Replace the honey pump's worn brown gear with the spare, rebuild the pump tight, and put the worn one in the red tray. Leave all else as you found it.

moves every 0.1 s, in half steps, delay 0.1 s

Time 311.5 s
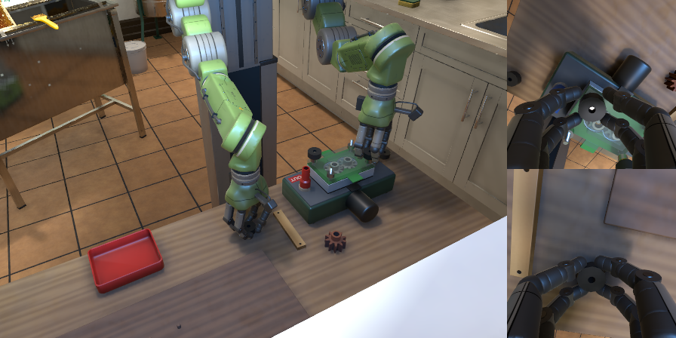C539 R491670407500600500424500435008t518487645i518512645m482512646r482489645e467593480 L564640438500600500449500414027t518522647i518478647m482478647r482521647e552603511

L498498504500500500500t500499500i500501500m500501500
L498498502500486500500
L498498502500460500500r500499500
L500500502500432500500
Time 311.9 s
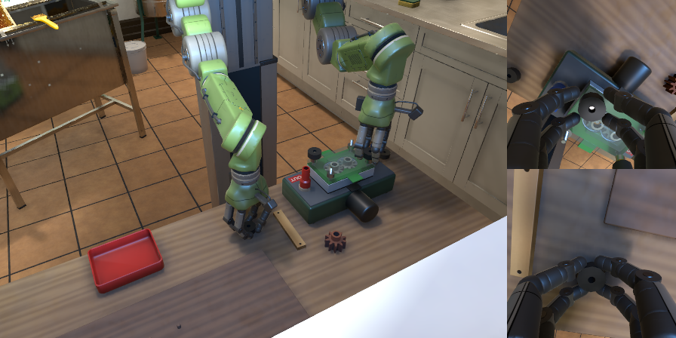C539 R491670407500600500424500435008t518487645i518512645m482512646r482489645e467593480 L564640438500600500461500408026t518521647i518479646m482479647r482521647e552602511

L500498502500408500500
L500498504500396500500
L500498504498392500500
L500500502498392500500
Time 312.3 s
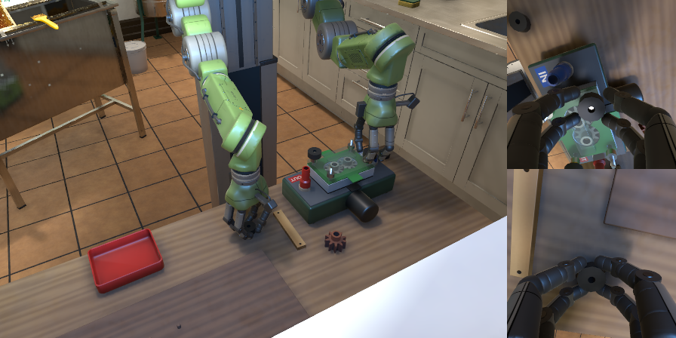C539 R491670407500600500424500435008t518487645i518512645m482512646r482489645e466593480 L564640438500600500533500406026t518521647i518479646m482479647r482521646e552598512

L500498502500392500500
L500498502500392500500
L500498502500392500500
L498500502500392500500
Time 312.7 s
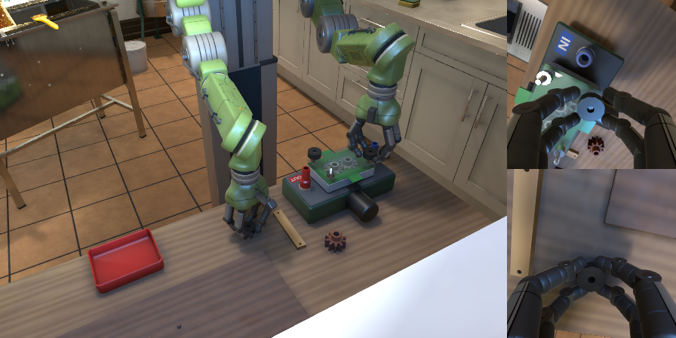C539 R491670407500600500424500435008t518487645i518512645m482512646r482489645e467593480 L564640438500600500591500459026t518521647i518479646m482479647r482521646e552594513

L500498502500392500500
L500498502498392500500
L500498504498392500500
L500498504500392500500
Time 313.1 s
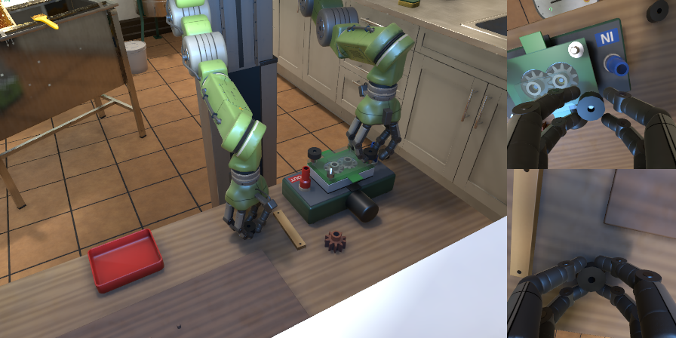C539 R491670407500600500424500435008t518487645i518512645m482512646r482489645e467593480 L564640438500600500593500538026t518521647i518479646m482479647r482521646e551590514

L500498502500392500500
L500500502500392500500
L500500502500392500500e500490500
L500498502498392500500
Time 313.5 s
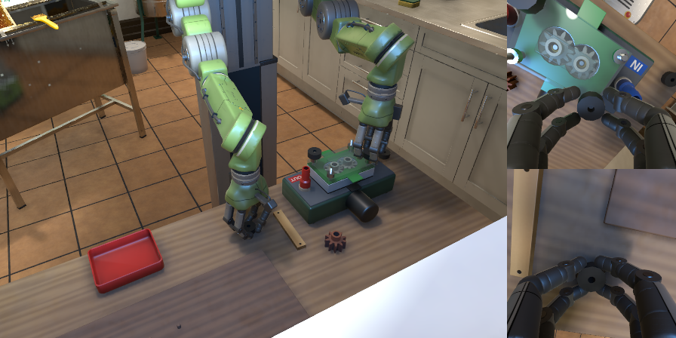C539 R491670407500600500424500435008t518487645i518512645m482512646r482489645e467594480 L564641438501600501536499593026t518521647i518479646m482479647r482521646e551586514

L500498502498392500500
L500498504500392500500
L498498504500392500500e500490498
L500498502498392500500
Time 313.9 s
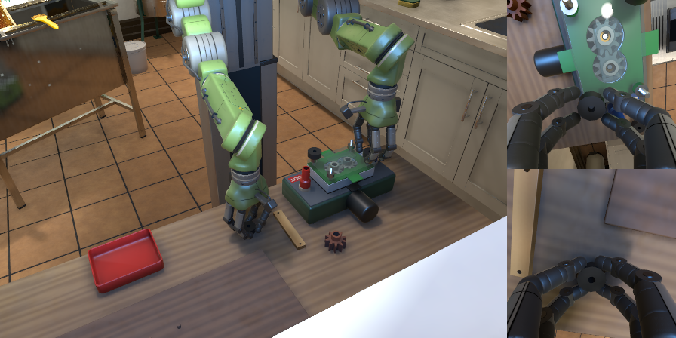C539 R491670407500600500424500435008t518487645i518512645m482512646r482489645e466594480 L564640439500600501457500590026t518521647i518479646m482479647r482521646e551583515

L500498502498392500500e500498498
L500498502500392500500e500502498
Re500500498 L498500502500392500500e500508496
L500498502500392500500t500494500i500505500m500505500r500495500
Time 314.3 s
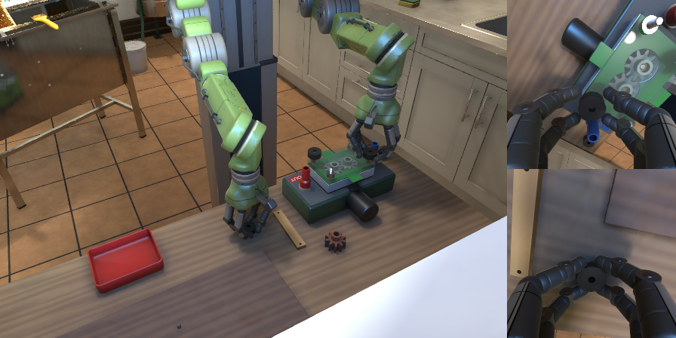C539 R491670407500600500424500435008t518487645i518512645m482512646r482489645e466594480 L564640438500600500405500531026t518521647i518479646m482479647r482521646e551583514

L500498502498392500500
L500498502498402500500t500494500i500505500m500506500r500495500
L500500504500418500500t500496500i500505500m500505500r500495500
L500498504500446500500t500497499i500504499m500504499r500496499
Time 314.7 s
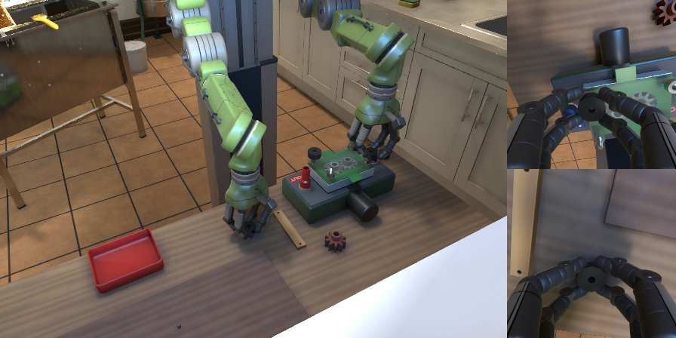C539 R491670407500600500424500435008t518487645i518512645m482512646r482489645e466594480 L564640438500600500408500461015t518515647i518484647m482484647r482516647e551580515

L500498502500476500500t500492497i500509497m500510496r500491497
Lt500489495i500513494m500514494r500487494e500526498
Lt500493497i500508497m500508497r500492497
Lt500494498i500509497m500507498r500491497
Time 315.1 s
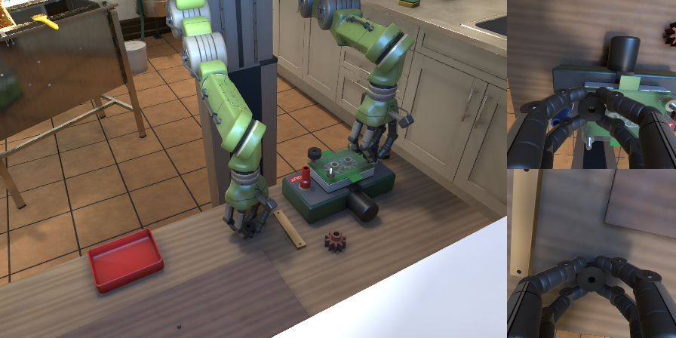C539 R491670407500600500424500435008t518487645i518512645m482512646r482489645e466594480 L564641438500600500413500451008t519511646i518487645m482489645r482513645e551581515

Lt500494498m500508497
L500496502500514500500t500492497i500511496m500510496r500489496
L500498502500540500500
L500498502500568500500t499494497i500510496m500509496r500490496
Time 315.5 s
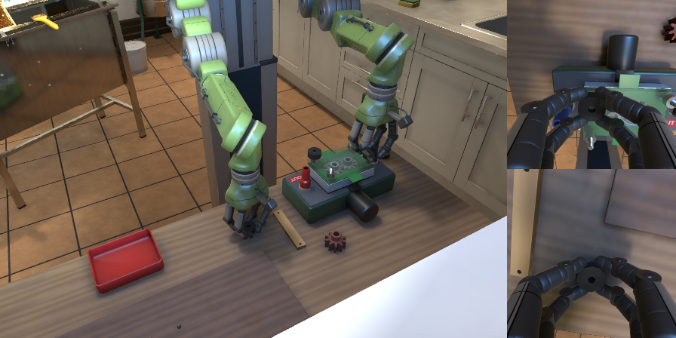C539 R491670407500600500424500435008t518487645i518512645m482512646r482489645e466594480 L564641438500600501407500463006t519510646i518488646m482490645r482512646e551581515

L500498502500592500500t499496498i500507497m500506497r500493497
L500498502500604500500t499498499i500505498m500504499r500495498
L500498502500608500500i500504499m500503499r500496499
L500498502500608500500
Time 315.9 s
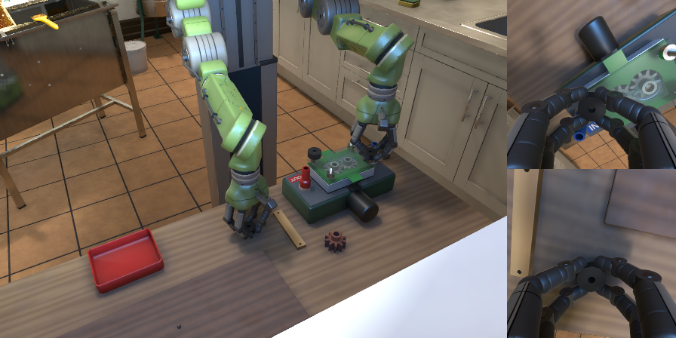C539 R491670407500600500424500435008t518487645i518512645m482512646r482489645e466594480 L564641438500600500406500535007t519511646i518488646m482490645r482512646e551584514

L500498502500608500500i500505498r500494498
L500498504500610500500i500505498r500495498
L500498504500610500500i500504498m500503499
L500498504500608500500t499498499i500504499m500502499r500496499
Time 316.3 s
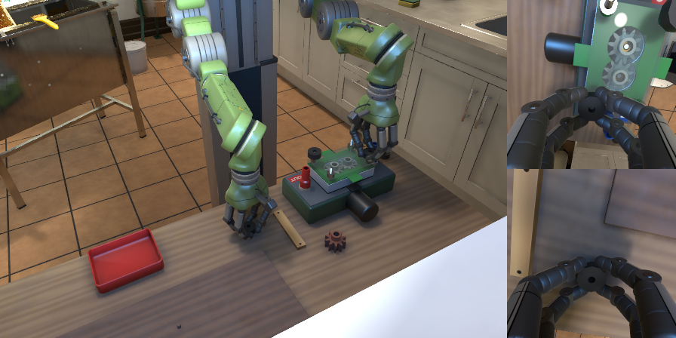C539 R491670407500600500424500435008t518487645i518512645m482512646r482489645e466594480 L564641438501600500462500592008t519511646i518488646m482489646r482512646e551588514

L500498504500608500500
L500498504500608500500i500504499
L500498502502608500500
L500498502502608500500i500504499r500497499
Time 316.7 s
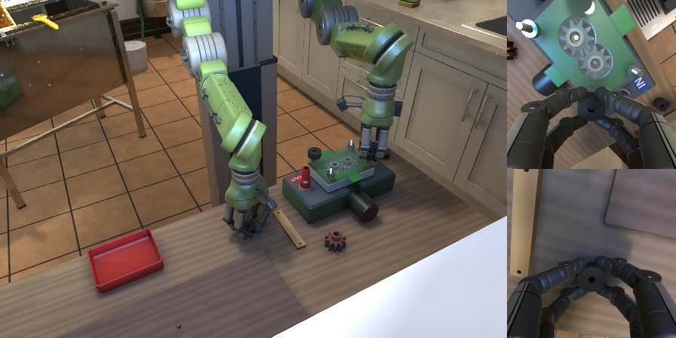C539 R491670407500600500424500435008t518487645i518512645m482512646r482489645e466594480 L564641438501600500540500592008t519511646i518487646m482489646r482512646e551591514

L500498502500608500500i500503499
L500498504500608500500
L500498504500608500500t500499500m500502500r500498499
L500498502500610500500
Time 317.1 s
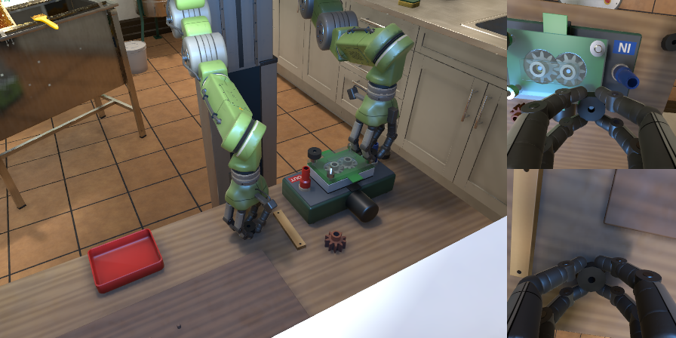C539 R491670407500600500424500435008t518487645i518512645m482512646r482489645e466594480 L564641438500600500594500534008t519511646i518487646m482489646r482512646e552594513

L500498504500610500500r500497499
L502498504500608500500r500498499
L502500504500608500500i500502499m500501499
L500500504500608498500t499500500r500499500
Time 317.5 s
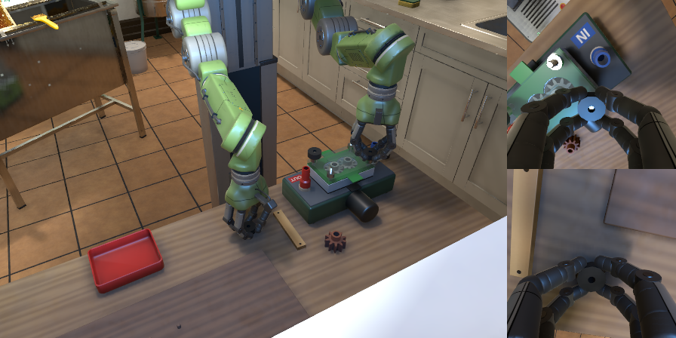C539 R491670407500600500424500435008t518487645i518512645m482512646r482489645e466594480 L564641438500600500589500455008t519511646i518487646m482489646r482512646e552597513

L500498504500608498500m500500499
L502498502500608500500i500501500
L502498502502608500500m500500501
L500498502500608500500e500502496
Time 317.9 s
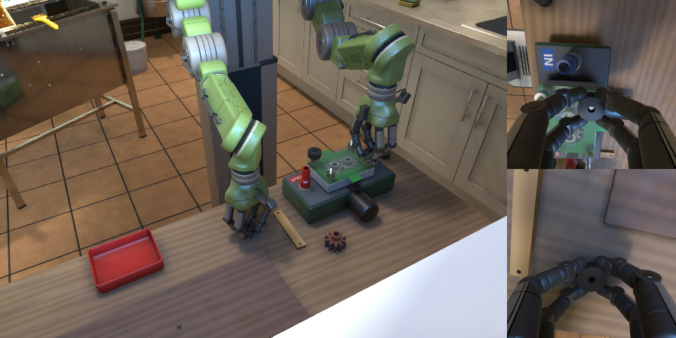C539 R491670407500600500424500435008t518487645i518512645m482512646r482489645e466594480 L564641438500600500529500404009t519511646i518486646m482488646r482513646e552600511

L500500504500608500500
L502500504500600500500t499501500i500501500m500499500r500501500
L502500502500582500500t499504500i500497500m500495500r500504500
L502498502500554500500t500508500i500494500m500492500r500507500
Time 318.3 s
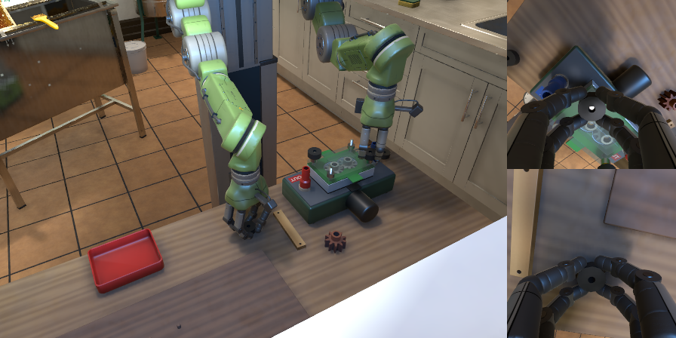C539 R491670407500600500424500435008t518487645i518512645m482512646r482489645e467594480 L564641438500600500458500409010t519512646i518486646m482488646r482513646e552602511

L500498502500524500500t500509500i500493500m500491500r500508500
Lt500508500i500493500m500491500r500507500
Lt500503500i500496500m500495500r500504500
Li500499500m500498500r500501500
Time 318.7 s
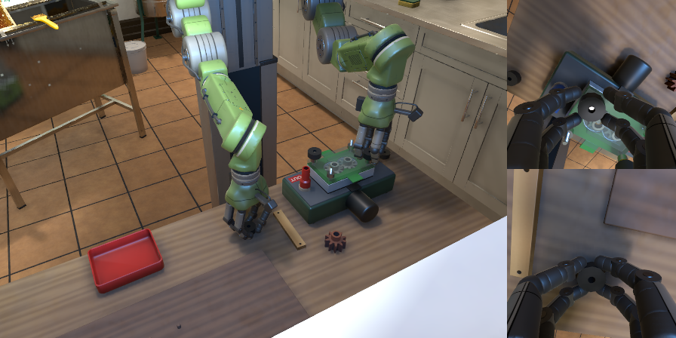C539 R491670407500600500424500435008t518487645i518512645m482512646r482489645e467594480 L564641438500600501449501414027t519522646i518479646m482479646r482521646e552602511

Lt500499500
hold
L500500504
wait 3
L498498502498474500500
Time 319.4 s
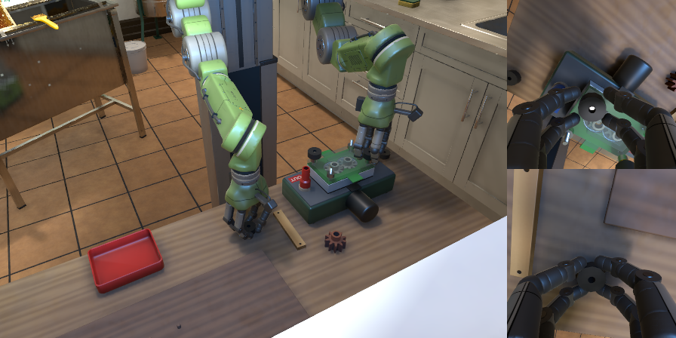C539 R491670407500600500424500435008t518487645i518512645m482512646r482489645e466594480 L564641438500600500449501414026t519521646i518479646m482478646r482521646e552602511

L498498502498444500500
L500500504500418500500
L500498504500402500500
L500498502500394500500
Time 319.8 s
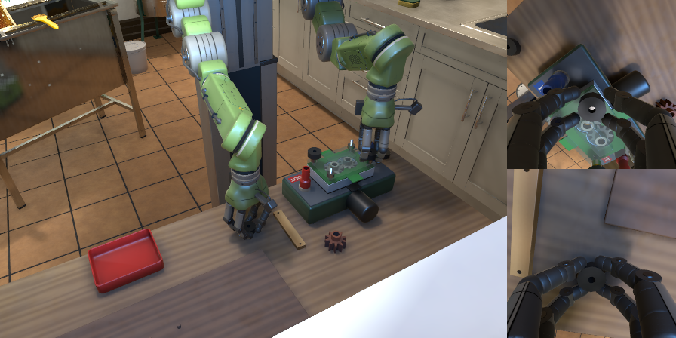C539 R491670407500600500424500435008t518487645i518512645m482512646r482489645e466594480 L564641439500600500503500400026t519521646i518479646m482478646r482521646e552600512

L500498502500392500500
L500498502500392500500
L500498502500392500500e500488502
L500498502498392500500
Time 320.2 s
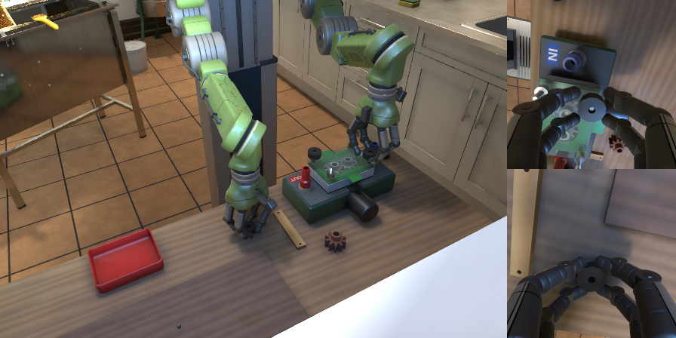C539 R491670407500600500424500435008t518487645i518512645m482512646r482489645e466594480 L564641438500600500574500433026t519521646i518479646m482478646r482521646e552596513

L500500502500392500500
L500498502500390500500
L498498502500390500500
L498498504500392500500
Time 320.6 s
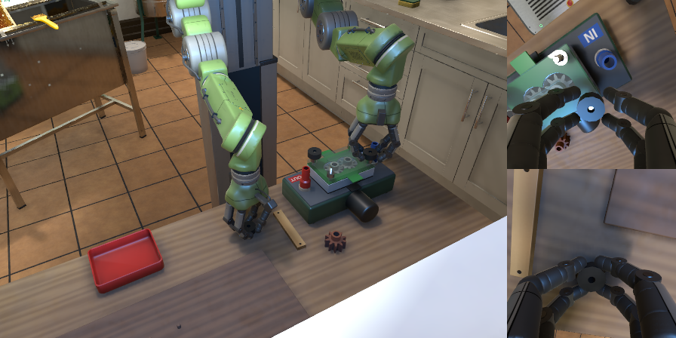C539 R491670407500600500424500435008t518487645i518512645m482512646r482489645e466594480 L564641438500600500600500509026t519521646i518479646m482478646r482521646e552592513

L500498504498394500500
L500498502498392500500
L500500502500392500500e500488498
L500498502500392500500
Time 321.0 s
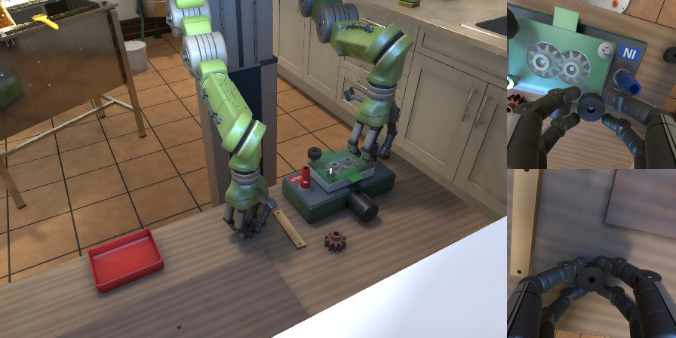C539 R491670407500600500424500435008t518487645i518512645m482512646r482489645e466594480 L564641439500600500563500578026t519521646i518479646m482478646r482521646e551588514

L500498502500392500500
L500498502500392500500
L500498502498392500500
L500498504498392500500
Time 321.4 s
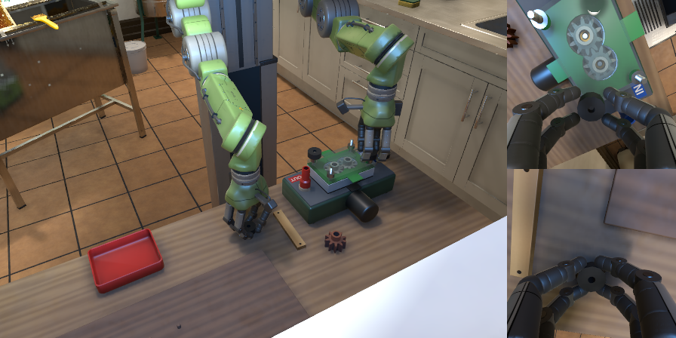C539 R491670407500600500424500435008t518487645i518512645m482512646r482489645e467594480 L564641438500600500487500599026t519521646i518479646m482478646r482521646e551584515

L500498504500390500500e500490500
L500498502500390500500e500498498
L500500502500392500500e500504498
L500498502500392500500e500502498
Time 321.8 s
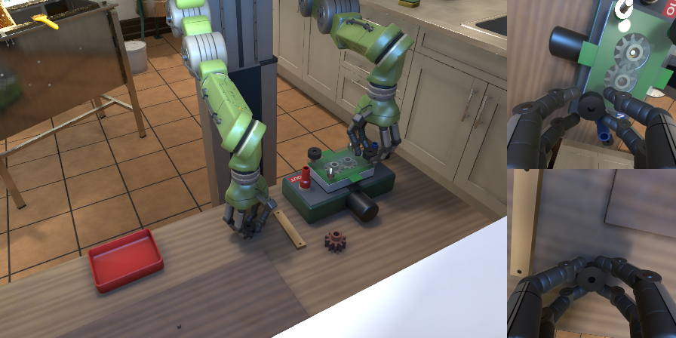C539 R491670407500600500424500435008t518487645i518512645m482512646r482489645e466594480 L564641438500600500419500558026t519521646i518479646m482478646r482521646e551583515

L500498502498392500500t500498500i500502500m500502500r500498500
L500498502498392500500t500496500i500504500m500504500r500496500
L498500504500394500500t500496500i500504500r500496500
L500498504500410500500t500496500i500504500m500504500r500496500
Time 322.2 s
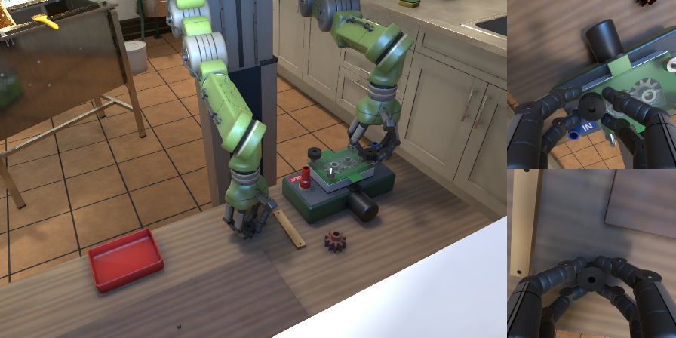C539 R491670407500600500424500435008t518487645i518512645m482512646r482489645e466594480 L564641439500600500402500481019t519518646i518482646m482481646r482518646e551580515

L500498502500432500500t500496500i500504500m500504500r500496500
L500498502500462500500t500496500i500504500r500496500
L500498502500486500500m500504500
Lt500498499i500504499m500503499r500497499
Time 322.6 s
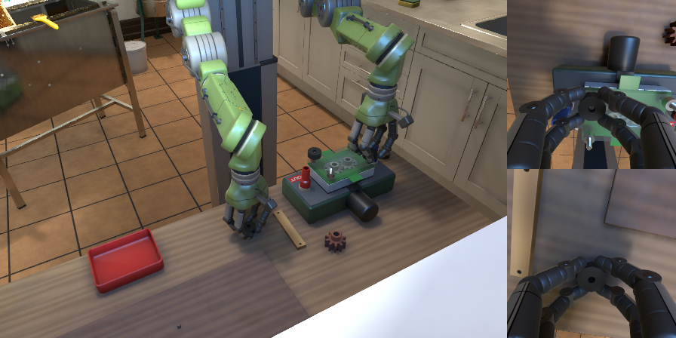C539 R491670407500600500424500435008t518487645i518512645m482512646r482489645e466594480 L564641438500600500413500451012t519514647i518485647m482485646r482515647e551578515

Lt500495498i500508497m500507498r500492497e500530500
Lt500493497i500512495m500510496r500488495e498530500
hold
Lt500496498i500509496m500505497r500491496
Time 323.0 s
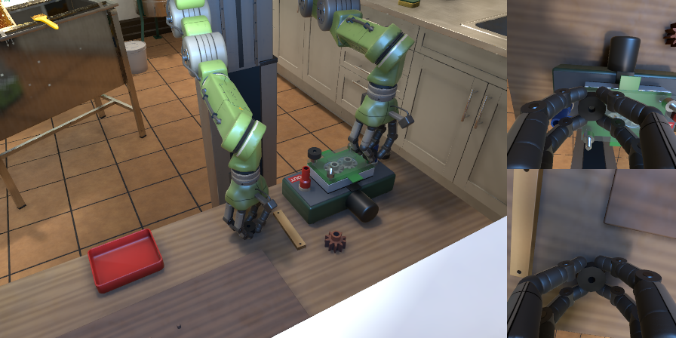C539 R491670407500600500424500435008t518487645i518512645m482512646r482489645e466594480 L564641438500600500413500451009t519512646i518487646m482489645r482514646e551581515

L500498502500504500500t500498499i500507497m500502499r500493497
L500498502500526500500
L500498504500550500500m500503499
L500498504500576500500
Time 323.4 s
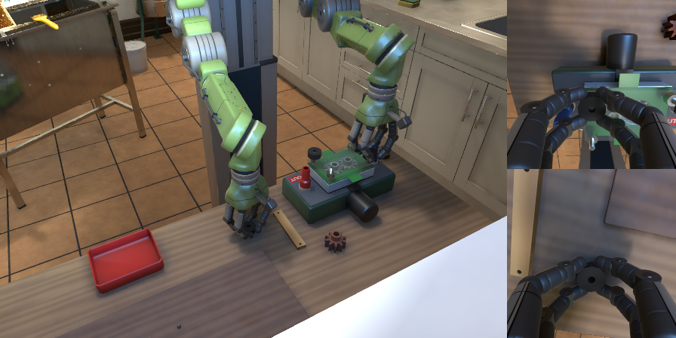C539 R491670407500600500424500435008t518487645i518512645m482512646r482489645e466594480 L564641439500600500405500468009t519512646i518487646m482488645r482514646e551582515

L500498502500592500500
L500498502500598500500t499497498
L500498504500600500500t499496498i500509496m500505498r500491496
L500498504500602500500t499495498i500510496m500506497r500490496
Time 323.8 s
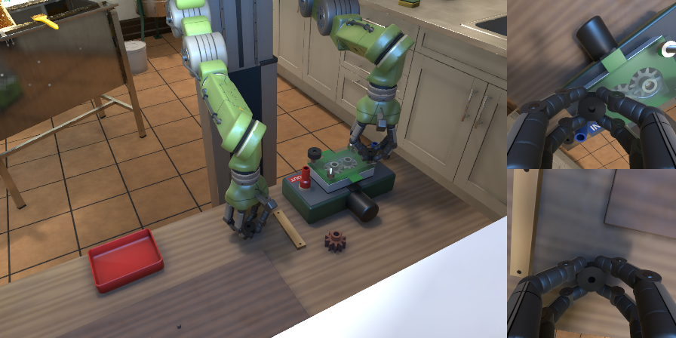C539 R491670407500600500424500435008t518487645i518512645m482512646r482489645e466594480 L564641438500600500407500538009t519512645i518487646m482488645r482513646e551585514

L500498504500602500500i500511496m500507497r500489496
L500498504500600500500r500490496
L500496504500600500500t500495498
L500496504500602500500i500511495
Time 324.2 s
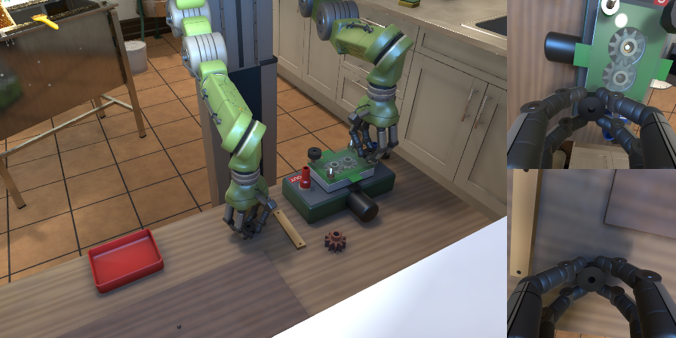C539 R491670407500600500424500435008t518487645i518512645m482512646r482489645e466594480 L564641438501600500458500591009t518512645i518487646m482489645r482513645e551588514

L500498504500602500500
L500498504500600500500
L500498504500600500500
L500498504502600500500
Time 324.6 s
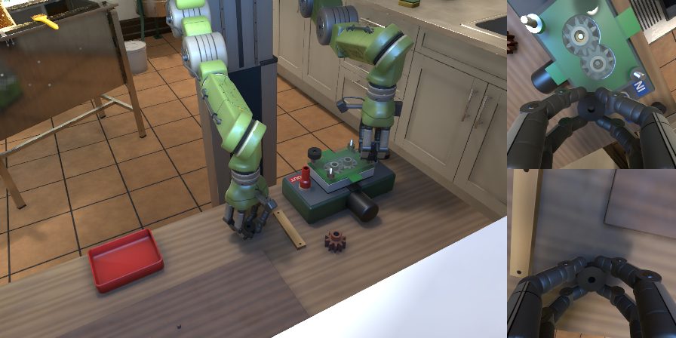C539 R491670407500600500424500435008t518487645i518512645m482512646r482489645e466594480 L564641438500600500532500595008t519511645i518487646m482489645r482513645e551591514

L500498504502602500500
L500498504500602500500
L500496504500598500500
L500498504500584500500t500499500i500508497m500503499r500494498
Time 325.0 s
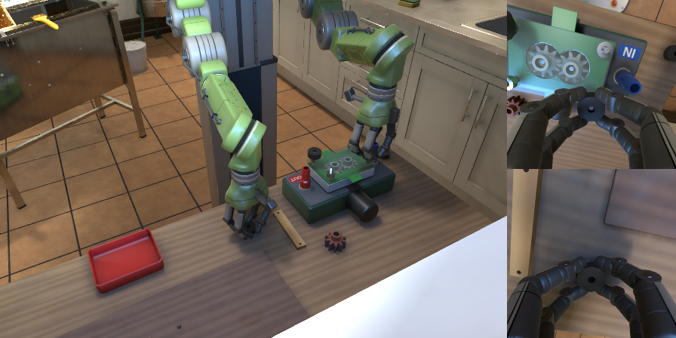C539 R491670407500600500424500435008t518487645i518512645m482512646r482489645e466594480 L564641438500600500588500547008t519511645i518487646m482489644r482513645e552594513

L500498504500564500500t500498499i500509496m500504498r500492497
L500496504500538500500t500497499i500511496m500505498r500491497
Lt499496498i500513495m500506497r500489495
Lm500506498
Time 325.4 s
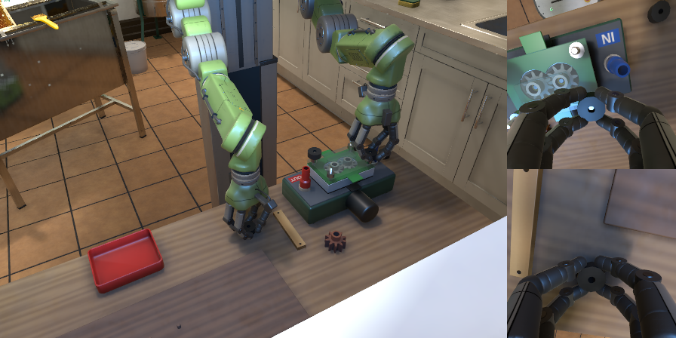C539 R491670407500600500424500435008t518487645i518512645m482512646r482489645e466594480 L564641438500600500598500518008t519511645i518486646m482489644r482513646e552595513

Lt499496498i500511496m500507498r500490496
L500496504500502500500t500495498i500512495m500508497r500489496
L500498504500520500500
L500498504500540500500
L500496504500560500500
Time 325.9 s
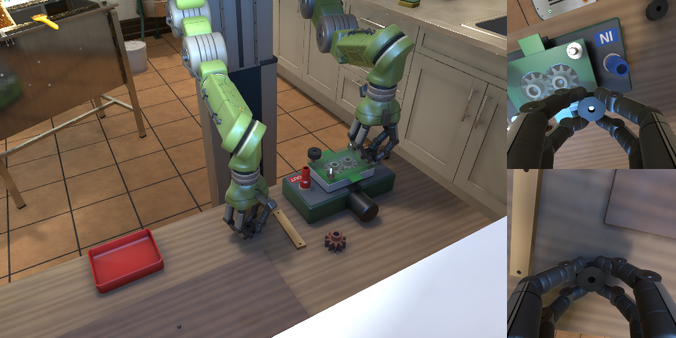C539 R491670407500600500424500435008t518487645i518512645m482512646r482489645e466594480 L564641438500600500600500508006t519510644i518487645m482491644r482512645e552596513

L500496504500572500500
L500496504500566500500
L500496506500552500500t498495499i500512496m500506498r500490496
L502496506500530500500
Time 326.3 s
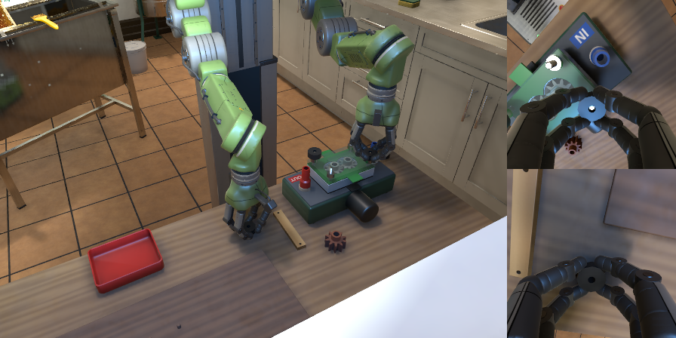C539 R491670407500600500424500435008t518487645i518512645m482512646r482489645e466594480 L564641438500600500593500462005t520509644i518488645m482492644r482511645e552597512

hold
Lr500491497
Lt498498499i500509497m500502499r500494498
L502496504500504500500t498501500i500505499m500499500r500497499
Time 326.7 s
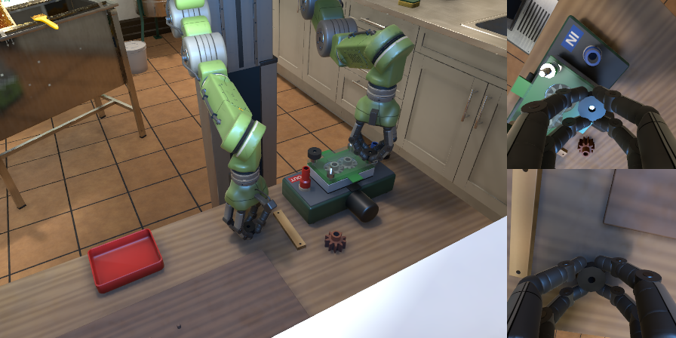C539 R491670407500600500424500435008t518487645i518512645m482512646r482489645e466594480 L564641438500600500589500455004t520508645i518488646m482493644r482510645e552598512

L502498504500520500500i500504499m500498501r500498500
L502498506498538500500t498502501i500504499m500497501r500499500
L502498506500546500500i500503499r500499500
L502498504500544498500t498502501m500496501r500499500
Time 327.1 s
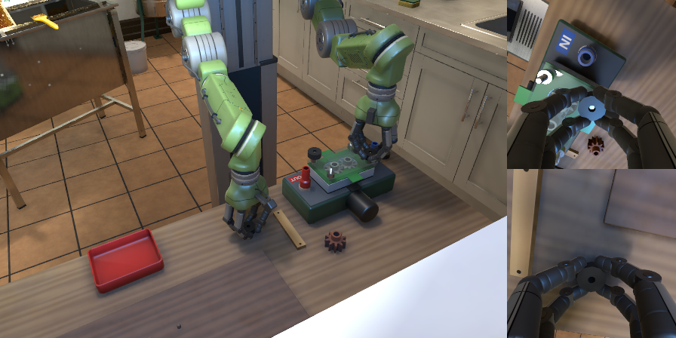C539 R491670407500600500424500435008t518487645i518512645m482512646r482489645e466594480 L564641438500600500577500436006t520509645i518487646m482493645r482511646e552598512

L502498504500528498500t498503501i500502500
L502498504500512500500t498502501i500504500
hold
Rt501505498i499491497m499490496r499511495 Li500504499m500495502r500499500
